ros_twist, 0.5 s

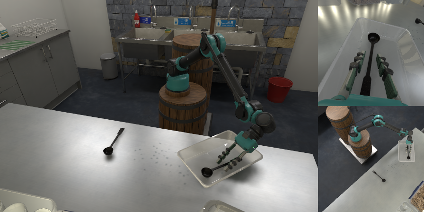R 946 333 29, 59 -59 -55, -71 -71 0, 36. Camera 1651 273 770, -80 -26 -55, -29 96 -3

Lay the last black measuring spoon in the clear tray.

twist: {linear: {x: -0.003, y: -0.023, z: 0.103}, angular: {x: 0.00, y: -0.01, z: 0.09}}
gripper: {position: 0.036}
